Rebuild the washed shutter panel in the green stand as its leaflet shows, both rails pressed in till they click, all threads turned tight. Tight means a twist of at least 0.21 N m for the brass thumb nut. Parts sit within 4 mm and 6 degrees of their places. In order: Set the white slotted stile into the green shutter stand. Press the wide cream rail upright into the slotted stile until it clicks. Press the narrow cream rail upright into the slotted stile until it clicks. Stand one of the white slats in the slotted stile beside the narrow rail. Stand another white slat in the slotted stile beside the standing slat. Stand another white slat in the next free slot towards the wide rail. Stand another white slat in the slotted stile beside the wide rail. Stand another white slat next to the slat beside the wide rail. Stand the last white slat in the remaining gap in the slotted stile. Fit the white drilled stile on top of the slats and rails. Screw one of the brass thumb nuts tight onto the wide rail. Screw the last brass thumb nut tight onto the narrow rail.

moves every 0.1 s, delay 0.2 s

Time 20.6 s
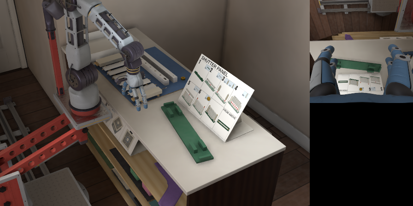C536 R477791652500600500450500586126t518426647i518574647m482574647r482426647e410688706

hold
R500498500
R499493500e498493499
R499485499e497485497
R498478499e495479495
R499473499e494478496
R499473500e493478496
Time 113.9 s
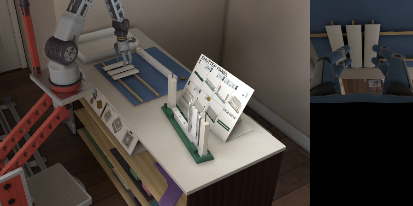C536 R452833812502600502553500415053t519465646i518534647m482535647r482465647e426684776

R499513503
R500508501
R500503500
hold
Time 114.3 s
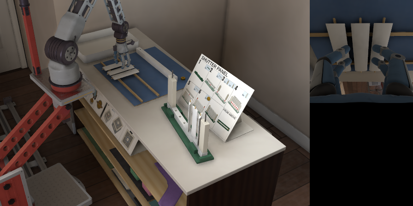C536 R450839815500600500555500416053t519465646i518534647m482535647r482465647e427690782

hold
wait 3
R500505501500501500500
R501510501
R501517502500501500500
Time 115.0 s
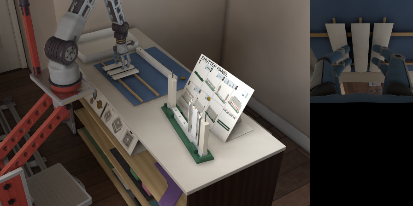C536 R450840815500600500555500416053t519465646i518534647m482535647r482465647e427691783

R501520501500501500500
R500518501500501500500
R500511500
hold
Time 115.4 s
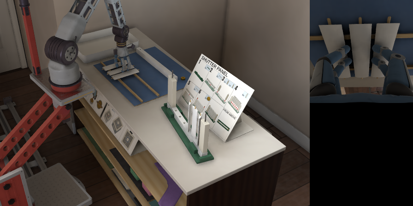C536 R450847816500600500553500415053t519465646i518534647m482535646r482465647e429695786

hold
R500500500
hold
hold
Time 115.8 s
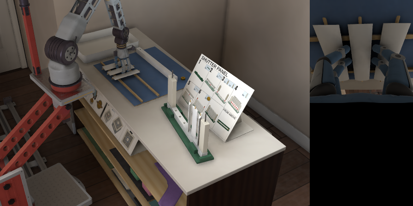C536 R450848816500600500553500415053t519465646i518534647m482535646r482465647e430698787

hold
hold
hold
Rt500502500i500497500m500497500r500503500
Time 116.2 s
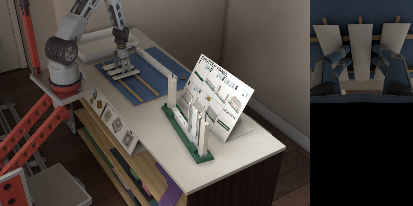C536 R450848816500600500553500415053t519465646i518534647m482535646r482465647e430698787

Rt500504500i500495500m500495500r500505500
Rt500504500i500495500m500495500r500505500
Rt500504500i500496500m500496500r500504500
Rt500502500i500495499m500495499r500505499
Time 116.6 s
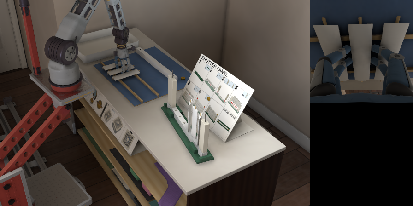C536 R450848816500600500553500415047t519468646i518532647m482532647r482468647e430698787

Rt500506499i500490498m500490498r500510498
hold
Rr500510498
Ri500491498
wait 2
R500499500
R500496500
R500490499
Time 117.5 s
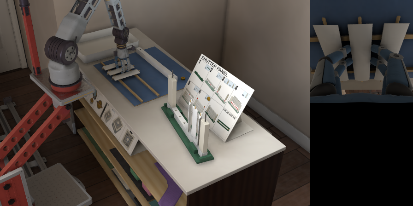C536 R450848816500600500553500415045t519469646i518530647m482530646r482469647e430698787

R502484497501500500500
R506480490504499500500
R511479481506498499500
R517480470507497499500
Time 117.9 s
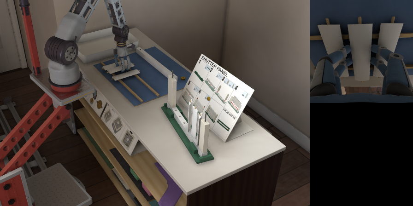C536 R450844815500600501553501415045t519469646i518530647m482530646r482469647e429695785

R521482463507497498500
R525485457506497497500
R527486453505496496500
R528487451504496497500
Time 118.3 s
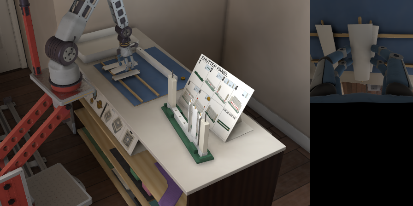C536 R458836803502599511556508418045t519469646i518530647m482530646r482469647e432686773

R526487450503496497500
R525488452504496498500
R523489454505495498500
R522490457507495499500
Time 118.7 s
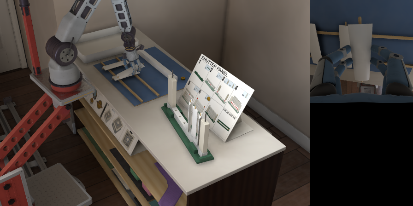C536 R469830784506598516561510421045t519469646i518530647m482530646r482469647e438680757

R521491458509496498500
R521491458512496497500
R522490457514496495500
R523489456516496492500
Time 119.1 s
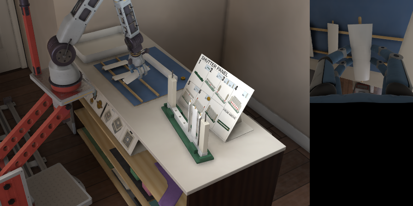C536 R478826766507596528565517426045t519469646i518530647m482530646r482469647e443677741

R523490456516496489500
R522491458516497487500
R519492460515497486500
R517491462514498485500
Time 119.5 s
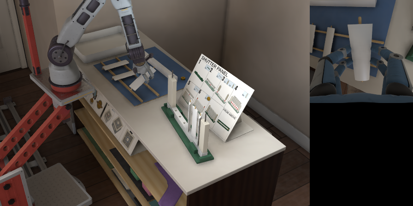C536 R487822749515586548571524434045t519469646i518530647m482530646r482469647e447677721

R515492463512498484500
R514493464512498484500
R512493465512498483500
R510494466512498483500
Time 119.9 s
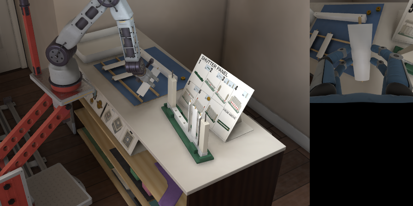C536 R494818734530571563578520440045t519469646i518530647m482530646r482469647e451681702

R509494467512499484500
R510496467513499485500
R513497464513500485500
R518498460514500485500
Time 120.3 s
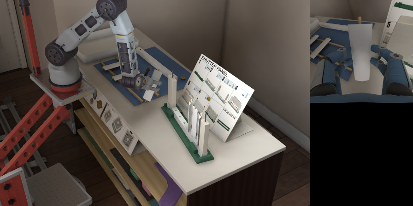C536 R498815721542551575583512445045t519469646i518530647m482530646r482469647e454689685

R523498454514501485500
R526499452514501486500
R527499454513501488500
R528500461513499490500
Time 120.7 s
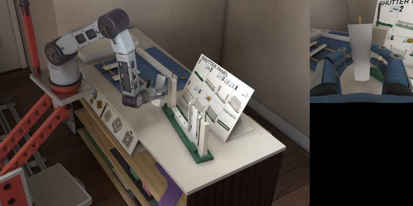C536 R506813704551527582584505446045t519469646i518530647m482530646r482469647e456703667

R530500472511498491500
R529501484508498492500
R524501499505499494500
R518501508503499497500
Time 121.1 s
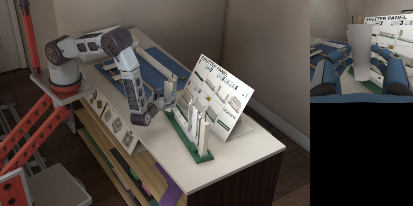C536 R518812690551506586586502449045t519469646i518530647m482530646r482469647e459719657

R514501513
R510501514
R506502510
R503501506
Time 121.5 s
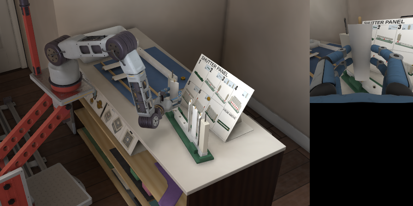C536 R525813693550501587587500450045t519469646i518530647m482530646r482469647e464725659

hold
hold
hold
hold
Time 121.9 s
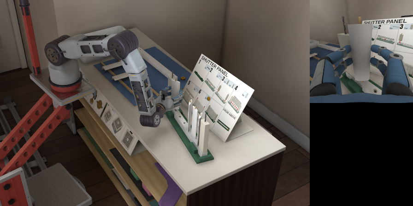C536 R526813695550501587587500450045t519469646i518530647m482530646r482469647e466725661

hold
R501502502501500500500
R503503505
R504506507
R504506507
R503508504501499500500
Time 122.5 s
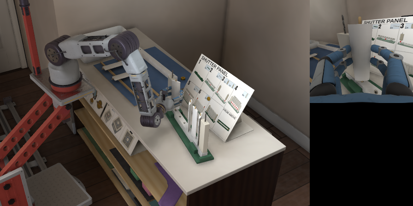C536 R527814696550500587587500450045t519469646i518530647m482530646r482469647e466726661

R501508502
R500510500500500500500
R500509500
R500508500
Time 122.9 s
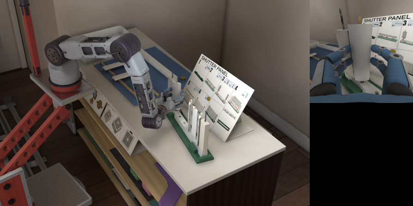C536 R528817698549499587587501451045t519469646i518530647m482530646r482469647e468729662

R500506500
hold
hold
hold
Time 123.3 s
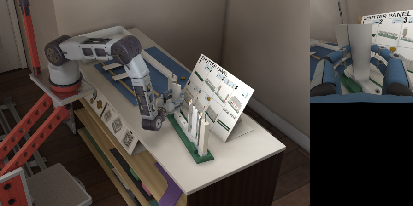C536 R528820698550499587587500450044t519469646i518530647m482530646r482469647e469732661

hold
hold
Rt500505499i500494499m500494499r500508499
Rt500502500i500498500m500498500r500503500
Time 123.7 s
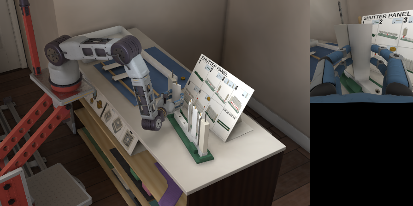C536 R528820698550499587587500450046t519468647i518530647m482531647r482469647e469732661

Rt500499500i500501500m500501500r500499500
hold
Rt500499500i500501500m500501500r500499500
Rt500499500i500501500m500501500
Rt500497500i500503500m500503500r500497500
Ri500502500r500498500
Rt500499500i500503500
hold
